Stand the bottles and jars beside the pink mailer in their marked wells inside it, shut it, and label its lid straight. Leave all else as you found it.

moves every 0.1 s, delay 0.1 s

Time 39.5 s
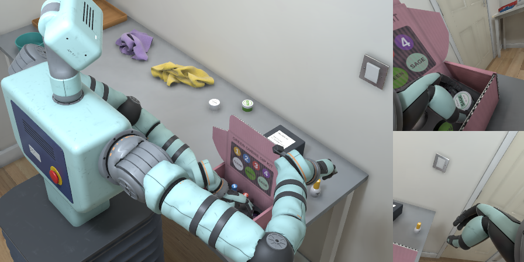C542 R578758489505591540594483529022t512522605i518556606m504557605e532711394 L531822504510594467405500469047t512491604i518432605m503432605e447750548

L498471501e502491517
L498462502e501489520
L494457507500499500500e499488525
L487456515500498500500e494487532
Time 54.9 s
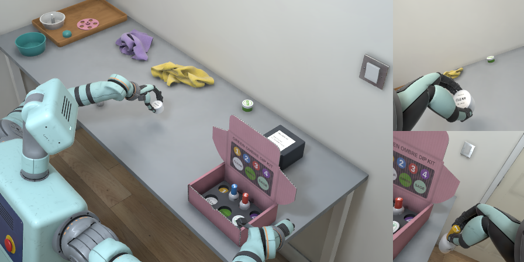C542 R555801475496591541585482550011t512525605i518550606m503549605e499751383 L463804621541591499460517410036t513486604i518438605m504437605e363785593

hold
L505495483500504501500
L512493466500509502500
L517491457499512503500
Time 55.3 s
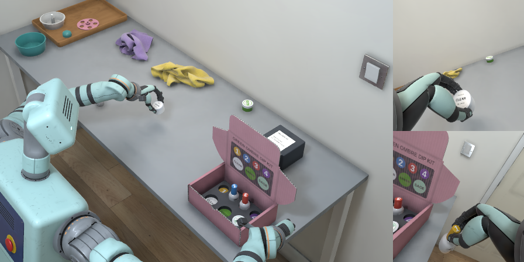C542 R555801475496591541585482550011t512525605i518550606m503549605e499751383 L465803618540592498458517411036t513486604i518438605m504437605e364785593

L519491453499513503500
L520490451499514503500
L520490451499514503500
L521490451499514503500
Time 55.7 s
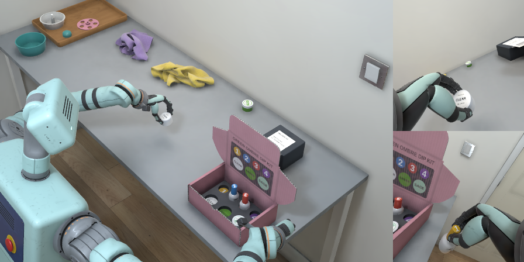C542 R555801475496591541585482550011t512525605i518550606m503549605e499751383 L473800598535593491441514420036t513486604i518438605m504437605e373785592

L522490452499514503500
L523490452499513503500
L523491453499513503500
L525491453499514503500
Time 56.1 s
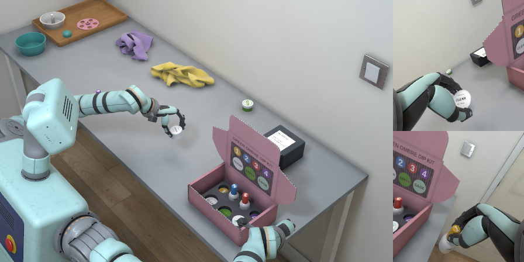C542 R555801475496591541585482550011t512525605i518550606m503549605e499751383 L483797576527595483426510434036t513486604i518438605m504437605e386783590

L526491454499514503500
L528492456499513503500
L530493457499513503500
L531497457499514503500
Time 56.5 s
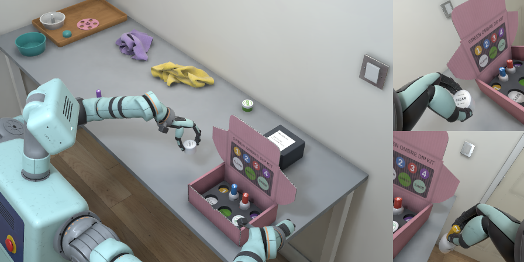C542 R555801475496591541585482550011t512525605i518550606m503549605e499751383 L495794556518596478413505450036t513486604i518438605m504437605e403780583

L530502458499513502500
L526513460499509501500
L520525464500505500500
L509535474
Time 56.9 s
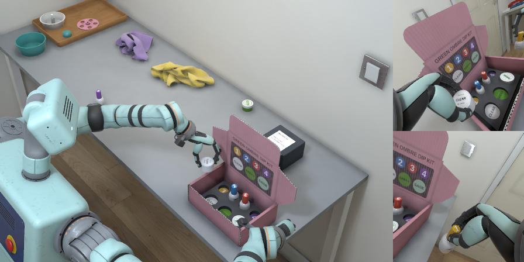C542 R555801475496591541585482550011t512525605i518550606m503549605e499750383 L509796537509596474406500467036t513486604i518438605m504437605e418778571

L500539484t502483497
L496532493
L496521498
L497512499499500500500
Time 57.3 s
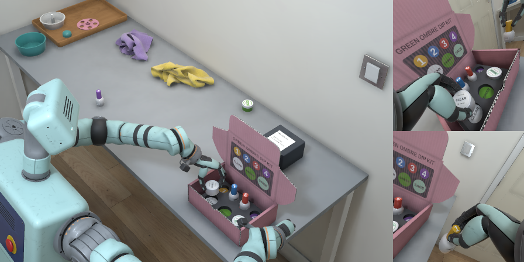C542 R555801475495591541585482550011t512525605i518550606m503549605e499750383 L511812529509596474405500469036t513486604i518438605m504437605e419786566

L498505499
hold
hold
hold
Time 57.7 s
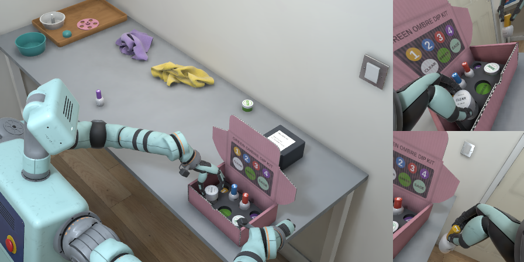C542 R555801475495591541585482550011t512525605i518550606m503549605e499750383 L511816529508596473405500469036t513486604i518438605m504437605e418788565

hold
L498498501
hold
L498498501
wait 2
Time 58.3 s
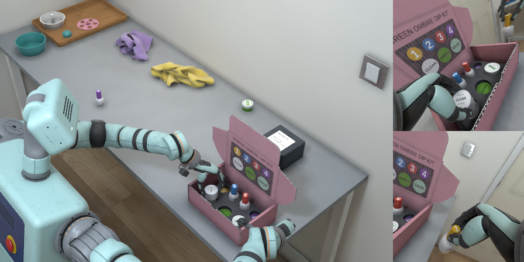C542 R555801475495591541585482550011t512525605i518550606m503549605e499751383 L510816529508596473405500469036t513486604i518438605m504437605e418788565

hold
L499500499503500500500
L499503498505501501500
L499504498
L498504499501500500500
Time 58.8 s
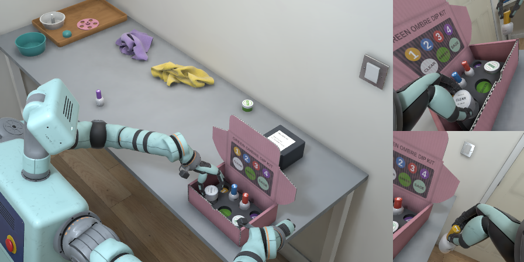C542 R555801475496591541585482550011t512525605i518550606m503549605e499751383 L511817529508597477405500469036t513486604i518438605m504437605e419788565

L498504500
L499504500
L499505500
L498506500
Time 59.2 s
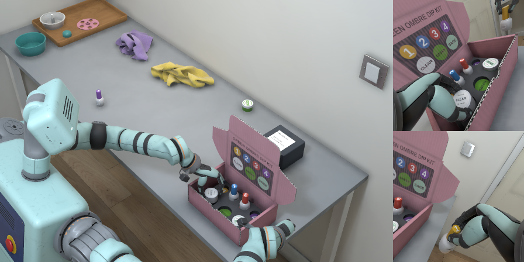C542 R555801475496591541585482550011t512525605i518550606m503549605e499751383 L511819528508597478405500469036t513486604i518438605m504437605e419789564

L498505500
L499503500
L499501500
L498500500
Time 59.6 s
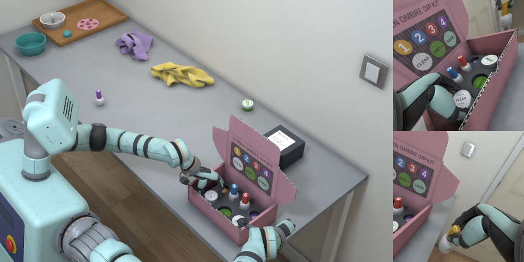C542 R555801475495591541585482550011t512525605i518550606m503549605e499751383 L511822529507597478405500469036t513486604i518438605m504437605e418791563

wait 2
Lt501487498i499508499m500504499
Lt500496500i500503500m500502500
Lt500501500i500499500m500499500
Lt500501500i500499500
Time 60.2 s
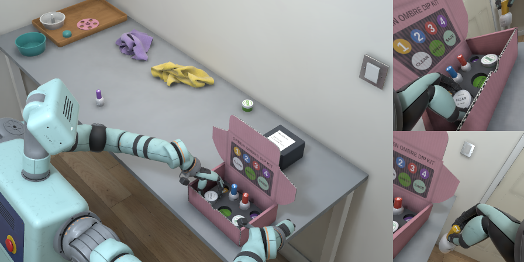C542 R555801475495591541585482550011t512525605i518550606m503549605e499751383 L510823529507597478405500469037t513486605i518437605m504437605e418791563

Lt500501500i500498500m500498500
Lt500502500i500498500m500497500
Lt500504500i500496500m500495500
Lm500494500
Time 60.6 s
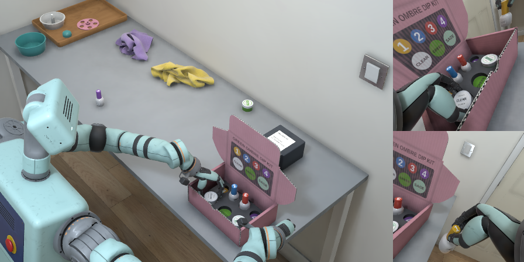C542 R555801475495591541585482550011t512525605i518550606m503549605e499751383 L510823529507597478405500469042t513489605i518435605m504434605e418791563

hold
Lt500501500m500497500
R497496501 L499496500
R491488510 L499487500m501500500
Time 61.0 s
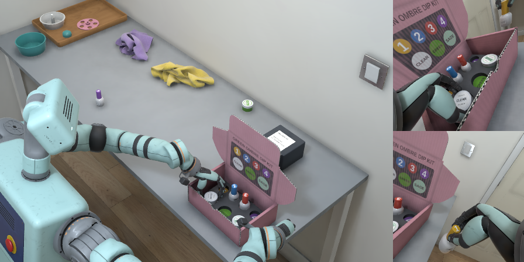C542 R555801475495591541585482550011t512525605i518550606m503549605e499751383 L510822529507597478405500469049t513492605i518432605m504429605e418791563

R484478521 L498476500t500499500i500499500m500502500
R477473528 L498465501500498499500
R473472532 L496458503500495499500
R471474534500502500500 L490455510500490497500
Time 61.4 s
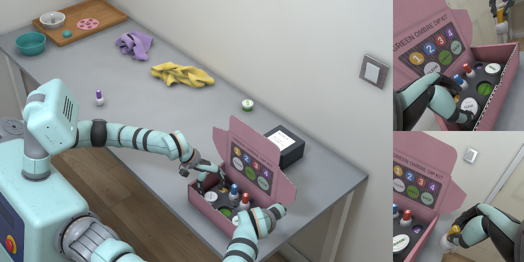C542 R548793485496591541585482550011t512525605i518550606m503549605e501751386 L510811529509597478406501467048t513491605i518431605m504431605e419787565

R469477534500505500500 L483457518500485496500
R467479535501506499500 L475467529500482495500
R466481536501506499500 L469479536500482495500e478497525
R466484537500507499500 L466490540500482496500
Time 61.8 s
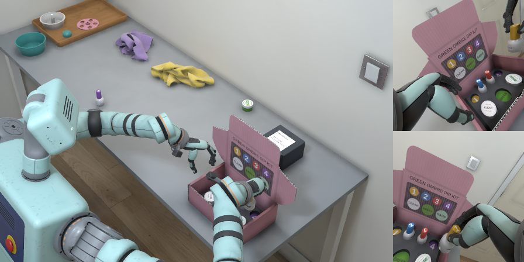C542 R535784500499591542588481543011t512525605i518550606m503549605e507758395 L503795539520596481416507447047t513491605i518431605m504431605e416782571

R468487538500507499500 L466497541500482496500
R470492540500507499500 L465501540500482495500
R473499542500507499500 L464503539501482496500
R480509542500505499500 L464504536501483496500
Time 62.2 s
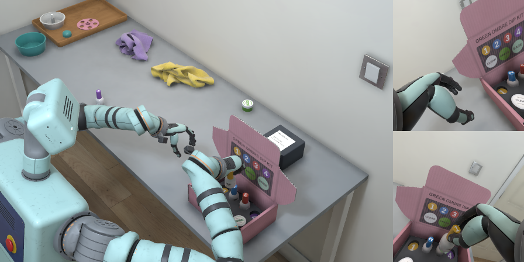C542 R522780517505591542592480533011t512525605i518550606m503549605e515764417 L488794556532594488434513426047t513491605i518431605m504431605e403784582

R487519541 L466506531500485496500
R495528536 L474506522500489498500
R502536529 L483504514500492499500
R506539520 L490502508500495499500
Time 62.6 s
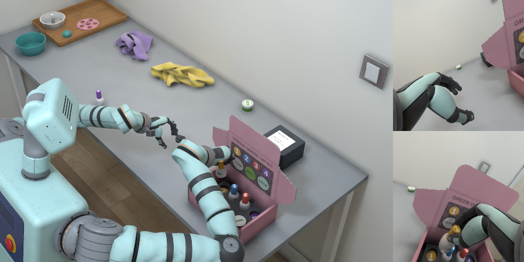C542 R518790535507591541593479531011t512525605i518550606m503549605e516772438 L476797568538592495450516415047t513491605i518431605m504431605e389788587

R506538513 L495501503
R504530506
R503520501
R501511499t502515495i499490496e498504499
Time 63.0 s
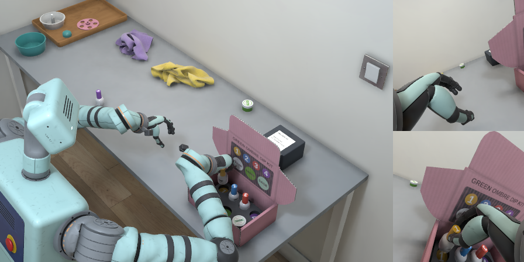C542 R520805540507591541593479531011t512525605i518550606m503549605e513781443 L474798570539592496453516413047t513491605i518431605m504431605e386789587

R500505499t502513496i499491497m501496498e499501500
R500501499500501500500e500500501 L498498499500499500500
hold
hold
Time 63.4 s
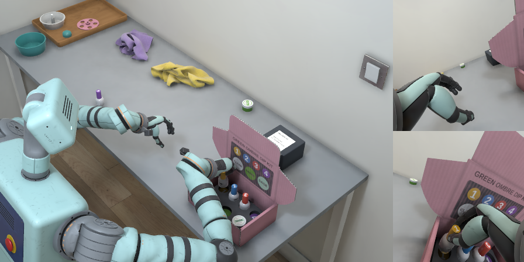C542 R520807540507591541593479530012t512525605i517550606m504549605e512782443 L474797570539592496453516413047t513491605i518431605m504431605e386789587

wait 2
Rt502515496
Ri500490496 L500499499
Rt502515495 L500499498
Ri500489496
Rt502516495 L499498499
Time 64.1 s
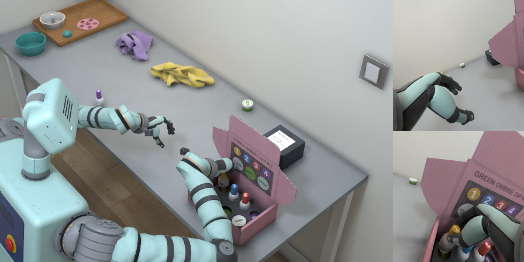C542 R520807540507591541593479530012t513525605i518550606m504549605e512782443 L474798570539592496453516413047t513491605i518431605m504431605e387789587

R499498499
hold
R502500498498500502500
R503502497496501505500
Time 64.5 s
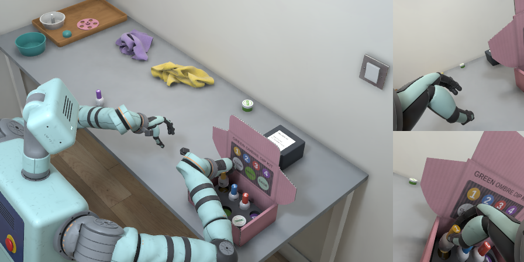C542 R520807540506591541593480530011t513525605i519550606m504549605e512782442 L474798570539592496453516413047t513491605i518431605m504431605e387789587

R502503498
R501504499499500502500
R500505499
R499505499
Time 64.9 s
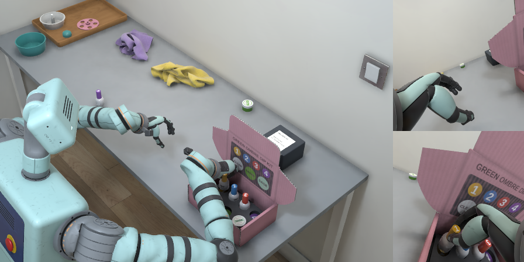C542 R521810540502593538594486530011t513525605i519550606m504549605e512782443 L474798570539592496453516413047t513491605i518431605m504431605e387789587

R499506499
R499507499
R499506499
R499504500
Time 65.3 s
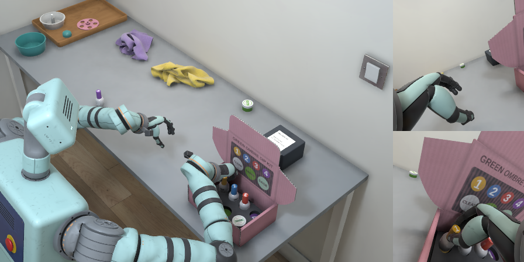C542 R521813539502593538594486530011t513525605i519550606m504549605e512784442 L474798570539592496453516413047t513491605i518431605m504431605e387789587

R499501500
R499499499
hold
R500499499
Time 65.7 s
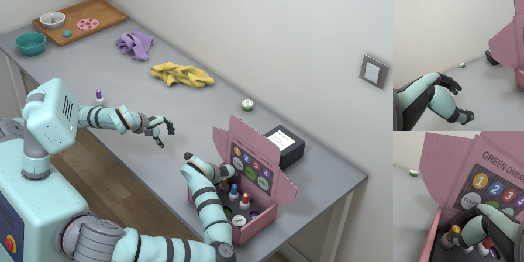C542 R521815540502593538594486530011t513525605i519550606m504549605e511785442 L474798570539592496453516413047t513491605i518431605m504431605e387789587

hold
hold
Rt502512497i499492498m500497499
Rt500504499i499497499m500499499
Rt500499500i500501500m500501500
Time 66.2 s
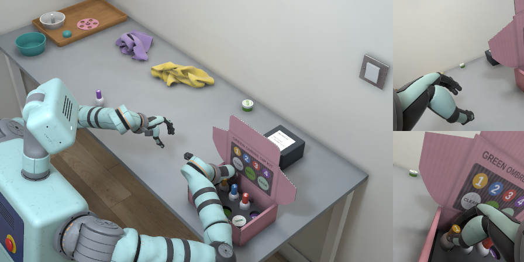C542 R521815540502593538594486530012t513525605i519550606m504549605e511785442 L474798570539592496453516413047t513491605i518431605m504431605e387789587

Rt500499500m500501500
Rt500498500i500502500m500502500
Rt500498500i500502500m500503500
Rt500496500i500504500m500504500
hold
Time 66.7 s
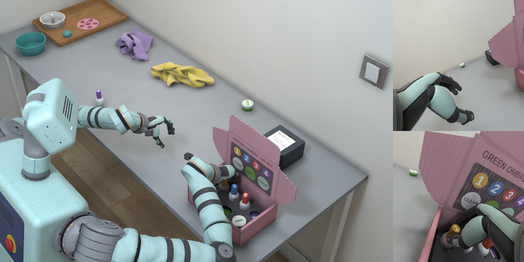C542 R521815539502593538594486530018t513522605i519553606m504552605e511785442 L474798570539592496453516413047t513491605i518431605m504431605e387789587

Rt500499499i500504499m500503500
Rt500501499m500503500
Rt500502500i499501500
R499498500e492516503
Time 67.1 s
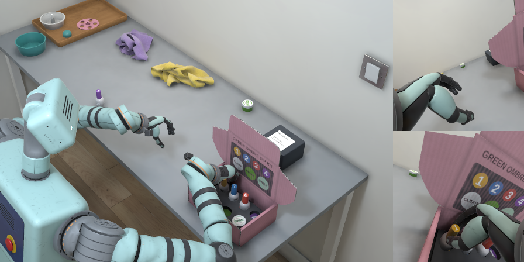C542 R521815539502593538594486530023t513521604i519557605m504556605e511785442 L474798570539592496453516413047t513491605i518431605m504431605e387789587

Re483533505
R498499500e477540507
Re474539509
Re471537512
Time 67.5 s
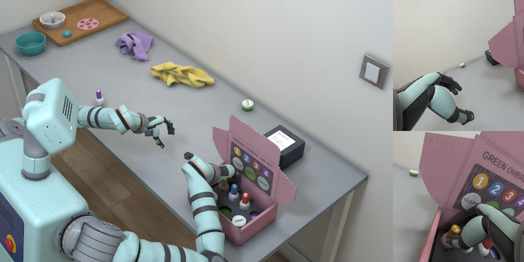C542 R521815540501593538594486530022t513522605i518557606m504557605e505796443 L474798570539592496453516413047t513491605i518431605m504431605e387789587

R499494499e477526512
R499484499e490508511
R496474496500503499500
R490469491500507500500
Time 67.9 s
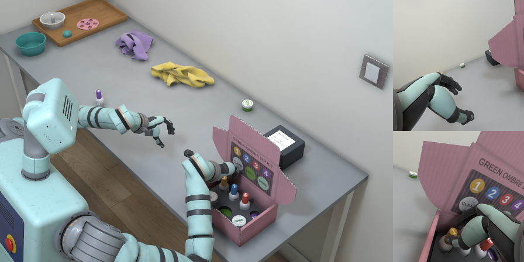C542 R521810539502593538594486530022t513522605i518557606m504557605e497806448 L474797570539592496453516413047t513491605i518431605m504431605e387789587

R482468484499511502500
R475467477499515503500
R471470475499516502500
R471474477499515501500e441519548
